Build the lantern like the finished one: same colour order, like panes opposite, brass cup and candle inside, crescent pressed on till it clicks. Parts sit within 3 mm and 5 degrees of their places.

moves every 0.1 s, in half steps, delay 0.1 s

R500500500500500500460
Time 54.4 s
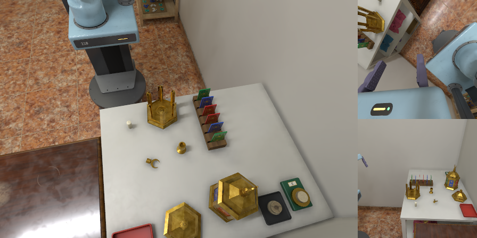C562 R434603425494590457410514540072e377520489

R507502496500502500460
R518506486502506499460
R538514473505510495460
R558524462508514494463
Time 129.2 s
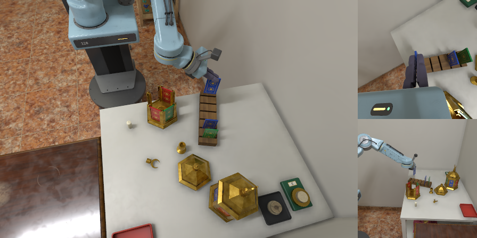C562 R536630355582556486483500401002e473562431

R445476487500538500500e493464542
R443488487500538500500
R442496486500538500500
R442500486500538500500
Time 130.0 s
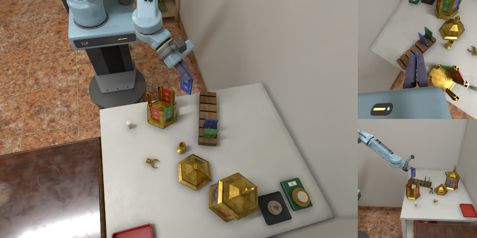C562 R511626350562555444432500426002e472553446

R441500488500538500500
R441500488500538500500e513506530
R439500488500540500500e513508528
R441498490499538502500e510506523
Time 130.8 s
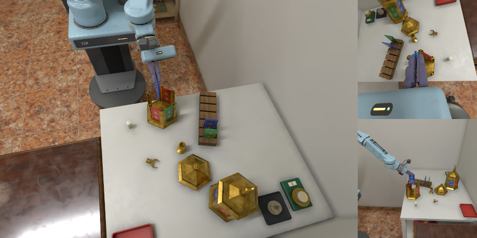C562 R485626345521556420403500475002e475554455

R458510493500526500500
R476518496500516500500
R490516499
hold
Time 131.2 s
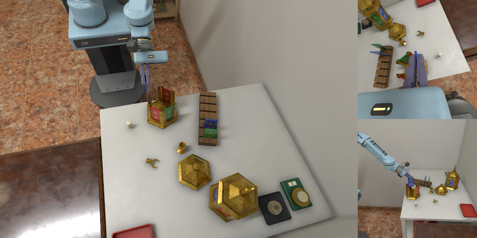C562 R479628344510556418401501488002e477557455

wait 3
R501502498
R502504494499502502500
R502506492
R503506495498500501500
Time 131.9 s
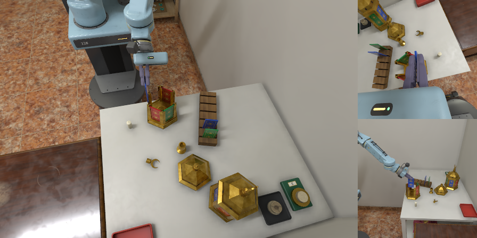C562 R479629343509556418401500489002e479559455

R501508496
R501510498
R500510500
R500510500
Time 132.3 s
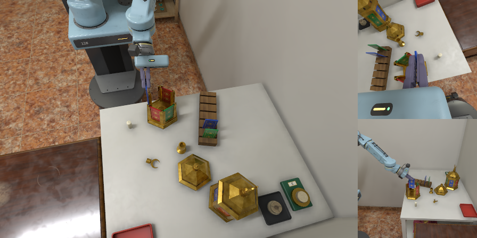C562 R479631343509555417401499489002e481562455

R500510500
R498508499
R500506500
hold
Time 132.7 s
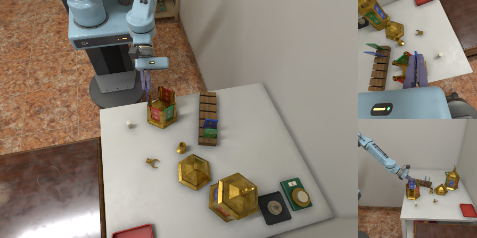C562 R479633343509555417401499489002e482563454

hold
hold
R500510500
R500524500
